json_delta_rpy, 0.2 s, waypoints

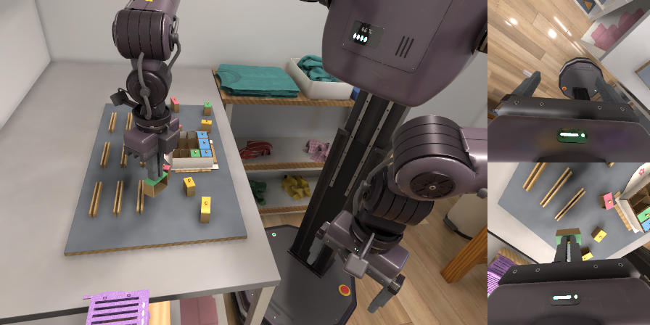R 503 -234 127, 0 0 -100, -96 -28 0, 6. L 407 178 111, 0 0 -100, 0 -100 0, 110. Base. Camera 771 192 564, -63 -47 -62, -67 73 14

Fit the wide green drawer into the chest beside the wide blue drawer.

{"right": {"position": {"x": -15.9, "y": -9.1, "z": 1.3}, "rotation": {"roll": 0.0, "pitch": 0.1, "yaw": -11.5}, "grip": 0.00}, "left": {"position": {"x": 0.7, "y": -0.9, "z": -0.6}, "rotation": {"roll": 0.0, "pitch": -0.1, "yaw": 0.0}}, "base": {"forward": 0.1, "left": 0.2, "turn_left": 0.1}}
